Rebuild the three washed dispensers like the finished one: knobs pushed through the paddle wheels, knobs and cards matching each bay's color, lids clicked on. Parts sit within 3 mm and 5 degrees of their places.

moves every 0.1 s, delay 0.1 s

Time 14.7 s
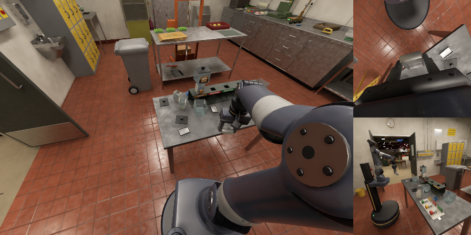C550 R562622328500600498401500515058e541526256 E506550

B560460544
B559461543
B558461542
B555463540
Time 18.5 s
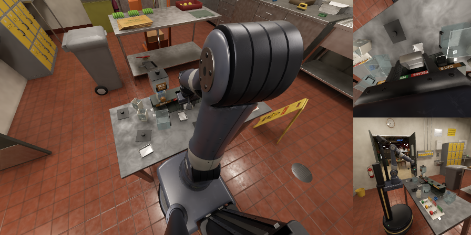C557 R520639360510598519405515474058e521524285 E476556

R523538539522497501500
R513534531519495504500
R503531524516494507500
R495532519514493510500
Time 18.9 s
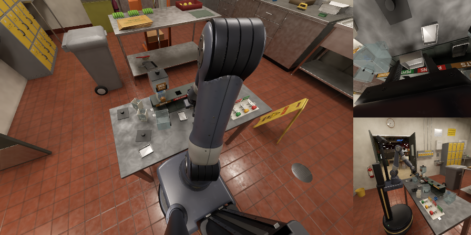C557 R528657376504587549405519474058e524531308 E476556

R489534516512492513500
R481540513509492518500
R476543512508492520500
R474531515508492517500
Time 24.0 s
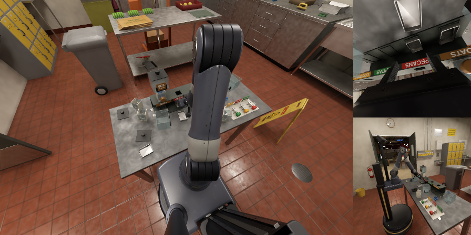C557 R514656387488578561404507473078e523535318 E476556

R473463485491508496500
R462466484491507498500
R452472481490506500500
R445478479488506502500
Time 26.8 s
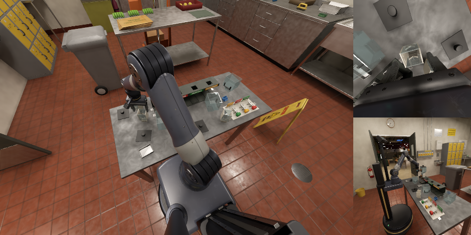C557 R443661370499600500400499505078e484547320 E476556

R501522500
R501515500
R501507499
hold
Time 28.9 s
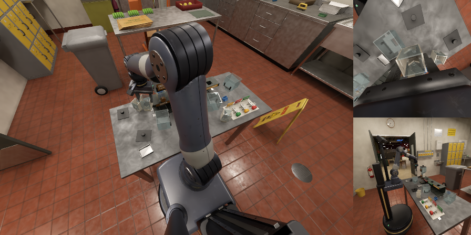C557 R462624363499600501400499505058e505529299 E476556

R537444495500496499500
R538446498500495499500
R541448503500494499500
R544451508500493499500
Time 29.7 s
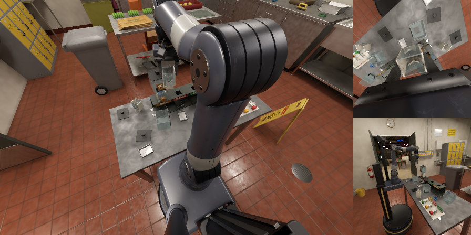C557 R495588369498600501401498486058e519525287 E476556

R527530550500490499500
R519541549501490499500
R511548546501491499500
R506551543501492499500
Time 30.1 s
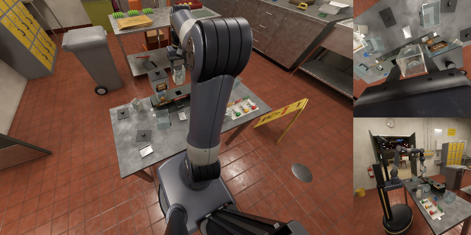C557 R506601389499600500404499472058e518529304 E476556

R502555540501492500500
R499554535501493500500
R498550527501495500500
R498542518501496500500
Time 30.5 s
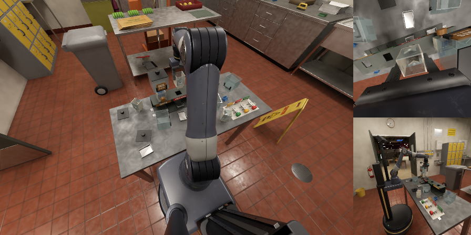C557 R507624405500600500408500462058e517538323 E476556

R498530509
R499520502
R500509499500500500500
hold
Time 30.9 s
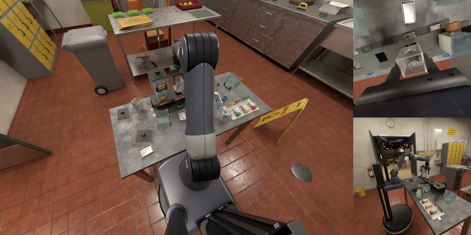C557 R506636408500600501409500459058e516544330 E476556

hold
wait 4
R501505499
R501509498
R501511498
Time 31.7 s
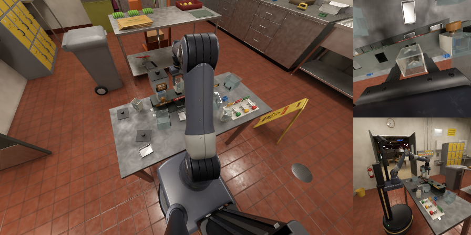C557 R506637408500600501409500459058e515544331 E476556

R500511499
R500512499
R500512499
R501510499
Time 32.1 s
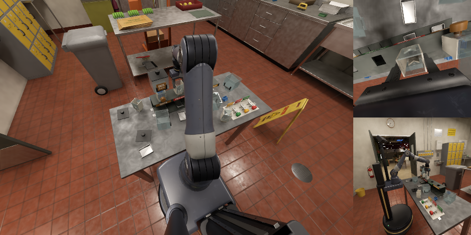C557 R506642408500600501409500459058e515546332 E476556

R501508499
R501505500
R500503500
hold
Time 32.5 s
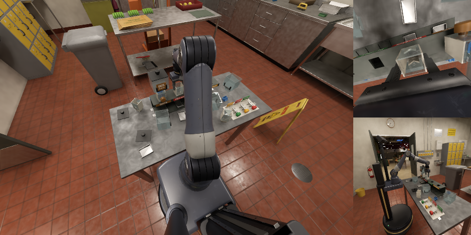C557 R506646408500600501409500459058e515547334 E476556

hold
R500500499500500500510
hold
hold
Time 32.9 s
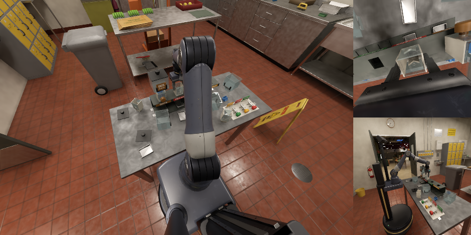C557 R506646408500600500409500459064e515547334 E476556

R501499499
R501494499
R501485499
R500476501501500500500
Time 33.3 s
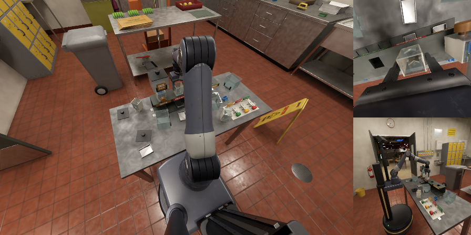C557 R506645408500600500409500459068e515547334 E476556

R500469503502500501500
R499463512505499501494
R499456525509497500500
R498452532510494498500
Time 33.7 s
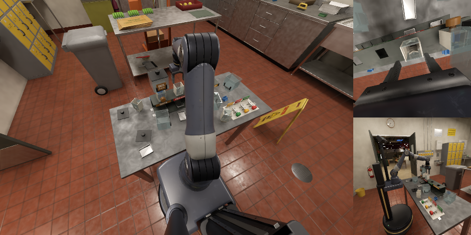C557 R506631412499600506409502458062e516544330 E476556

R496448532509491496500
R494450524503489494500
R490456511495487492500
R486468499490486491500
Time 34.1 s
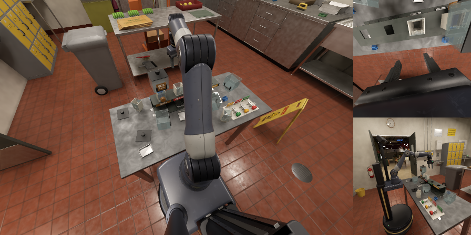C557 R504609425504599514417511446062e514545332 E476556

R483481492488487491500
R475496494490484491500
R464512502494479490500
R458527506497474489500
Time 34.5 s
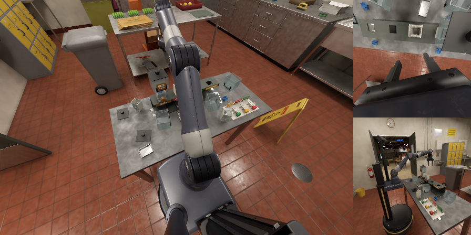C557 R495603424516599501433512426062e507555341 E476556

R459539505497471488500
R462546501497469488500
R466549499497470488500
R468549501498471490500
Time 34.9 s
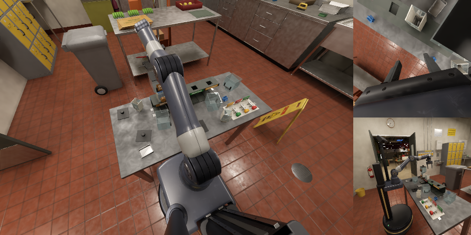C557 R478620426531595507473516405062e493566344 E476556

R465550506501471492500
R466549506502472493500
R468550500500474492500
R472552492497477491500
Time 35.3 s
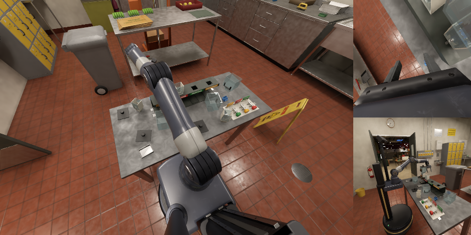C557 R463642428538590521517516403062e483572343 E476556

R479551484494481491500
R487546480493486492500
R494539482494493494500
R498530487496497497500
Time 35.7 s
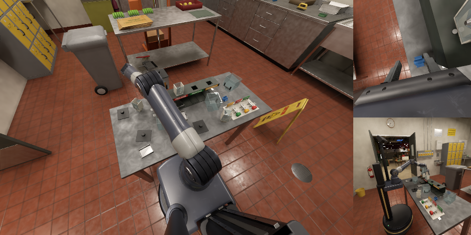C557 R454664422543587523542503409062e475581343 E476556

R500521494
R501512498
hold
hold
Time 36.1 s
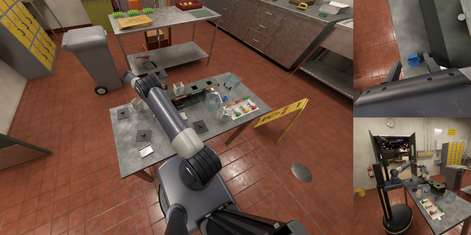C557 R454672419545587522544500410062e472586343 E476556

hold
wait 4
R503507500500501500500
R504516501499502499500
R503524501499502499500
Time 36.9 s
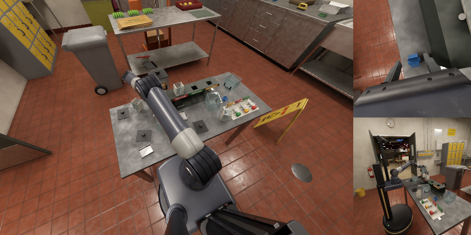C557 R454673420544587522543500410062e472587344 E476556

R501527500500501500489
R501523500
R501516500
R501508499
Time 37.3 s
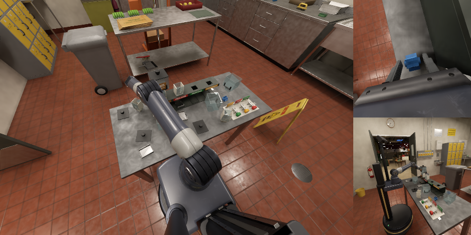C557 R455684420546587520541499409052e471595346 E476556

R501502499
hold
R501499500500500500485
hold
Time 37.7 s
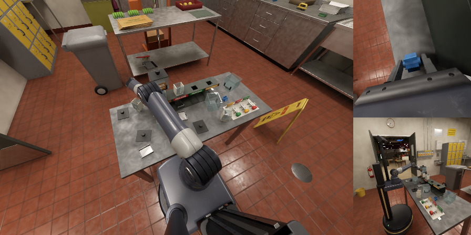C557 R455686420546587520542499409051e471597346 E476556

hold
R501499499
hold
hold
R501490499
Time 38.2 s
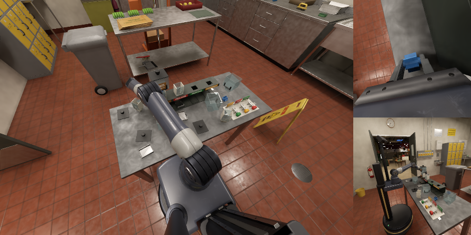C557 R455686420546587520542499409042e471597346 E476556

R500478500501500501500
R493465505504499502500
R486457509507498503500
R483448510509497504500
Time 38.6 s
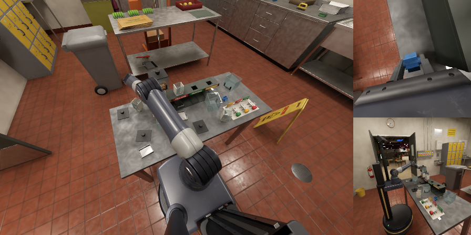C557 R452675422544587524542504410042e471591345 E476556

R485441509509498504500
R491437506508500503500
R499437503507503501500
R510438499506505499500
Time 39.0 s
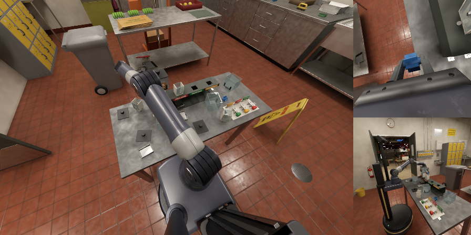C557 R447650425540585536543517411042e472579340 E476556

R519439495504507497500
R528441492503509496500
R534444491502510496500
R538447494504509498500
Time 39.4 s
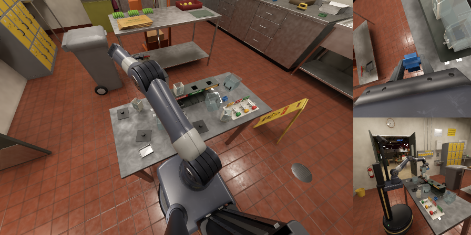C557 R455624423547581536534521408042e476566335 E476556

R540449499506507499500
R546453501507507499500
R550460500506506499500
R557467499505506498500
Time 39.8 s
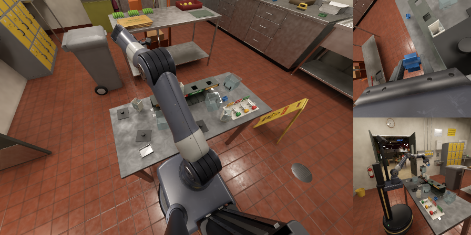C557 R473604422552577537524528407042e486554330 E476556

R561476497505505498500
R563487495504504497500
R563496492503504496500
R562507490501502496500
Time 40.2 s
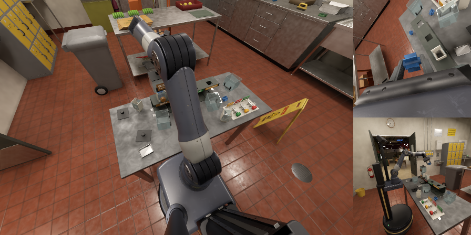C557 R499596420558572538519533408042e499542323 E476556

R560516488500501496500
R555527485498500497500
R549535484497498498500
R541543485496495499500
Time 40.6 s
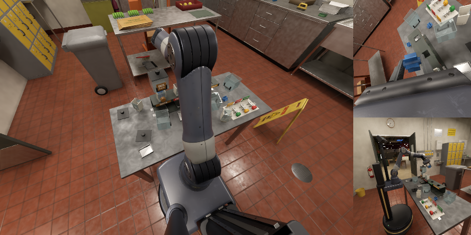C557 R523605415561570537520531407042e509536317 E476556

R532549487496493501500
R523556487495492503500
R516559485495491504500
R511559481494491504500
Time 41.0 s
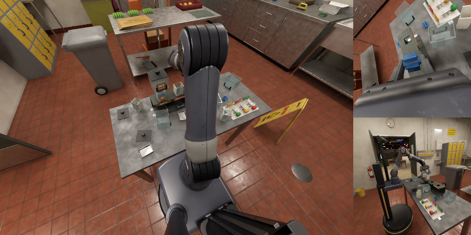C557 R536627408556574538530526408042e514535317 E476556

R508559477492493504500
R507559473490495503500
R506557471489496503500
R505556468488497503500
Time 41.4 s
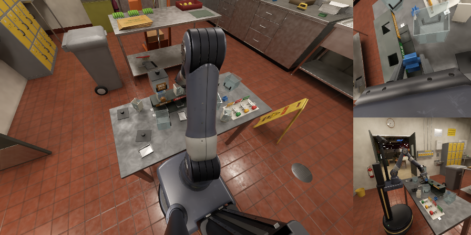C557 R539653398548581534537516409042e516539324 E476556

R504553468488497502500
R503546471489498501500
R502539476491498500500
R501527486494499500500
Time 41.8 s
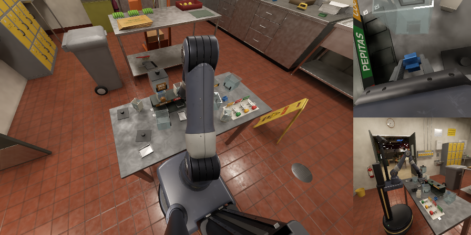C557 R540674385544587521541502409042e517547334 E476556

R500518494
R500508499
hold
hold
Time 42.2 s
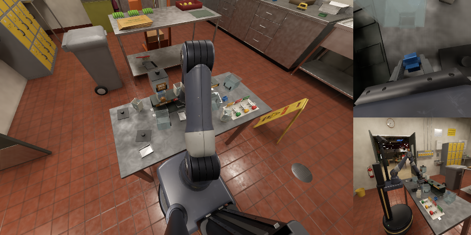C557 R540681383544588518541498409042e517552339 E476556

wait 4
R500504500
R500509500
R500510500
R501508500
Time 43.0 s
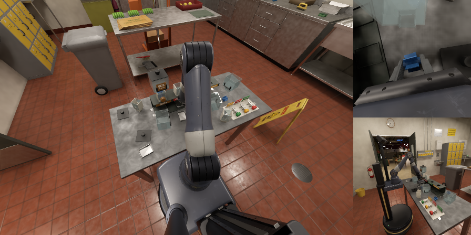C557 R540683383544588518541498409042e516553340 E476556

R501506500
R501504499
R500501499
hold
